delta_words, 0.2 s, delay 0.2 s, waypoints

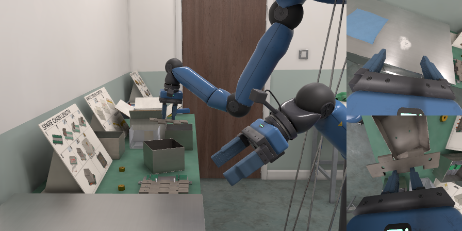R -26 318 1543, -12 99 9, -98 -11 -14, 31. L 101 246 697, -81 57 -9, -12 0 99, 94. Base. Camera 512, 0 19 98, 100 1 0

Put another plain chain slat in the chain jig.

R left 7 down 2 near 155 cw 1 tipleft 4 close 31 L right 0 cw 1 B500500500
